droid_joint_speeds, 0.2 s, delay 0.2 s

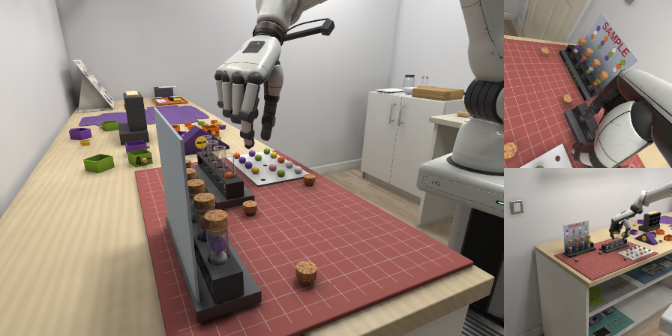R joints 30 19 91 24 62 -93, 659 -196 124, 3 1 -100, 90 44 3, 27, tips 21 32 177, 21 100 178, 9 62 102, -14 58 92, -31 56 83. Torso joints 427. Camera 1007 302 277, -52 -78 -35, -83 56 -2

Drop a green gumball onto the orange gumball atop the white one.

[0.15, -0.09, 0.41, 0.24, -0.17, -0.36, 0.80, 0.000, 0.000, 0.000, 0.000, 0.000, 0.000, 0.000, 0.000, 0.000, 0.000, 0.000, 0.000, 0.000, 0.000, 0.000, 0.000]
